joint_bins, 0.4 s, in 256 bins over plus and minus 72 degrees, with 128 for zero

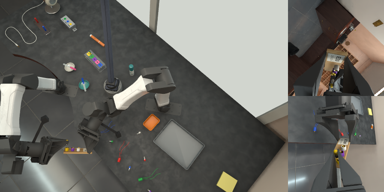R joints 11 21 78 80 42 27, 357 -101 996, -14 74 -66, 33 67 67, 9. L joints 62 3 132 -22 128 -47, 366 -5 939, 88 -36 -31, 43 34 83, 43. Camera 430 252 1896, -35 -6 -93, -18 98 0

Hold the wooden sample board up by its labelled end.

128 131 126 128 128 127 22 128 128 128 128 128 128 129
